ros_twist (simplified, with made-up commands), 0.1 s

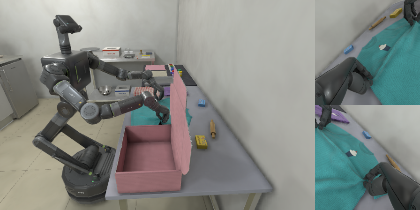R 643 -164 47, -1 10 -99, 88 47 4, 0, tips 18 45 121, 21 56 127, 6 52 125, -12 47 121, -28 49 109. L 611 137 46, 1 -10 -99, -96 27 -4, 0, tips 16 -33 123, 21 -46 124, 3 -43 123, -12 -47 122, -27 -49 109. Base. Camera 662 -1091 635, -5 89 -46, 100 5 0

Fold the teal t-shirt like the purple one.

right_twist: {linear: {x: 0.007, y: 0.042, z: 0.118}, angular: {x: 0.00, y: 0.00, z: 0.00}}
right_gripper: {position: 0.000}
right_thumb: {thumb_x: 0.000, thumb_y: 0.000, thumb_z: 0.000}
right_index: {index_x: 0.000, index_y: 0.000, index_z: 0.000}
right_middle: {middle_x: 0.000, middle_y: 0.000, middle_z: 0.000}
right_ring: {ring_x: 0.000, ring_y: 0.000, ring_z: 0.000}
right_little: {little_x: 0.000, little_y: 0.000, little_z: 0.000}
left_twist: {linear: {x: -0.002, y: 0.037, z: 0.120}, angular: {x: 0.00, y: 0.00, z: 0.00}}
left_gripper: {position: 0.000}
left_thumb: {thumb_x: 0.000, thumb_y: 0.000, thumb_z: 0.000}
left_index: {index_x: 0.000, index_y: 0.000, index_z: 0.000}
left_middle: {middle_x: 0.000, middle_y: 0.000, middle_z: 0.000}
left_ring: {ring_x: 0.000, ring_y: 0.000, ring_z: 0.000}
left_little: {little_x: 0.000, little_y: 0.000, little_z: 0.000}
cmd_vel: {linear: {x: 0.000, y: 0.000}, angular: {z: 0.00}}
